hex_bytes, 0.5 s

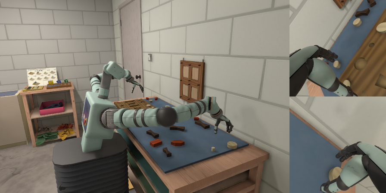R 423 480 953, -1 100 1, 98 1 19, 63, tips 13 1 105, 18 77 106, 3 77 105. L -83 423 1711, 0 100 -1, -99 0 -15, 81, tips 13 10 103, 18 -89 104, 3 -90 105. Base. Camera 568, -1 27 96, 100 3 0

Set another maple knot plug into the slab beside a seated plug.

5A399E9557F9806889374800800800800800800800800800800800800800800800000800800800800800800800800800800800800
